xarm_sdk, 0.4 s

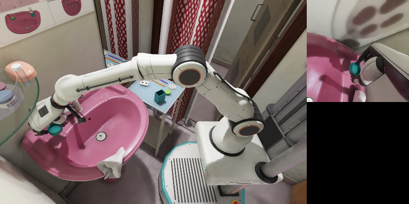R 869 -49 882, 16 -30 -94, 84 54 -2, 35, tips 21 28 176, 21 103 178, 9 64 89, -14 61 80, -31 59 72. Base. Camera 478 379 1572, -8 -65 -75, -100 4 7
arm.set_servo_cartesian([868.8, -48.8, 881.9, -178.6, 19.7, 122.8])
arm.set_gripper_position(217)
arm.move_thumb(21.4, 27.8, 176.4)
arm.move_index(21.0, 103.4, 177.9)
arm.move_middle(9.0, 64.3, 89.3)
arm.move_ring(-14.2, 60.5, 79.8)
arm.move_little(-31.1, 59.2, 72.2)
base.move(0.0, 0.0, 0.0)

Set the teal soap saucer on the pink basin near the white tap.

arm.set_servo_cartesian([894.9, -45.6, 840.4, -179.8, 20.2, 123.3])
arm.set_gripper_position(123)
arm.move_thumb(22.4, 38.4, 174.9)
arm.move_index(22.4, 91.4, 175.8)
arm.move_middle(9.1, 64.4, 89.3)
arm.move_ring(-14.9, 60.2, 80.0)
arm.move_little(-30.3, 58.8, 72.2)
